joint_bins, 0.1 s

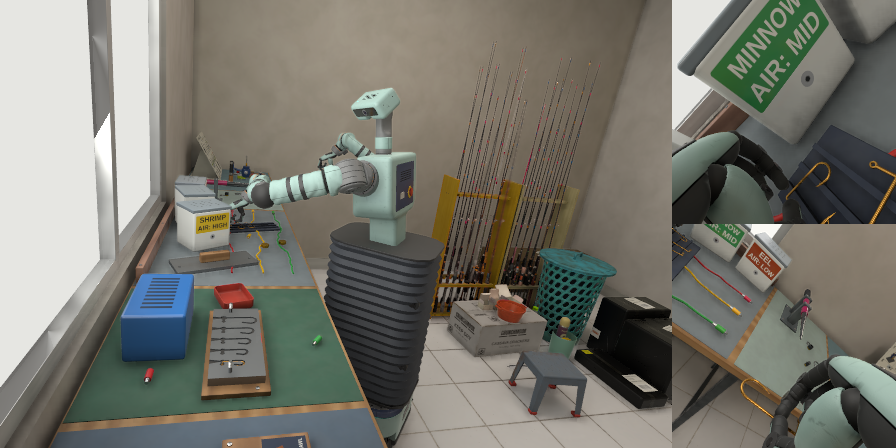R joints 29 70 8 104 111 -101 28, 493 -398 215, 0 -1 -100, 91 42 -1, 0, tips 15 33 90, 16 44 92, 5 38 54. L joints 69 38 -62 84 74 -119 144, 597 186 35, 0 0 -100, -67 -75 0, 5, tips 15 -26 90, 15 -52 92, 6 -36 62. Torso joints 219. Base. Camera -449 1481 569, 39 -88 -29, -89 -44 12

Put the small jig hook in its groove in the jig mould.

128 128 128 128 128 128 128 2 128 128 128 128 128 128 128 128 128 128 128 128 128 128 128 128 16 128 128 128 128 128 128 128 128 128 128 128 128 128
